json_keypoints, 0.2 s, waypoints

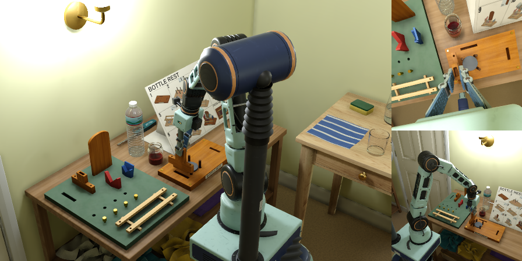R 422 -188 921, 21 0 -98, 0 -100 0, 15. Base. Camera -569 975 1964, 53 -66 -53, -78 -62 0
{"arm": {"points": [396.4, -188.5, 1038.5, 421.9, -170.3, 921.3, 421.9, -205.6, 921.2]}, "base": [0.0, 0.0, 0.000]}

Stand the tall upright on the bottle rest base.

{"arm": {"points": [395.1, -187.9, 1027.5, 420.5, -177.6, 910.3, 420.5, -198.0, 910.3]}, "base": [-0.2, -0.3, 0.000]}
